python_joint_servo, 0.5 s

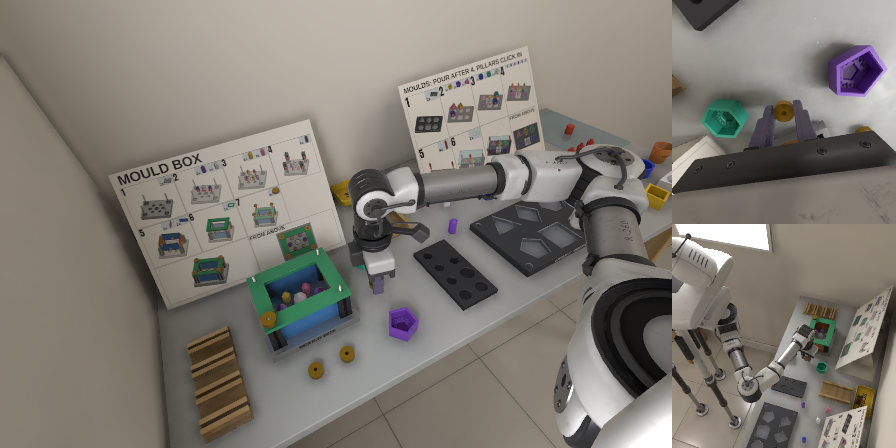R joints 55 90 -86 127 -88 93 -3, 617 54 36, 0 0 -100, -97 26 0, 26. Torso joints 555. Base. Camera 237 259 597, 70 -25 -67, -43 -90 -11
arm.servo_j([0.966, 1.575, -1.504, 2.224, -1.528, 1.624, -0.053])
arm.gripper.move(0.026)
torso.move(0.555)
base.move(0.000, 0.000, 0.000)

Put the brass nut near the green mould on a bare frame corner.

arm.servo_j([0.948, 1.695, -1.325, 2.167, -1.325, 1.706, -0.888])
arm.gripper.move(0.000)
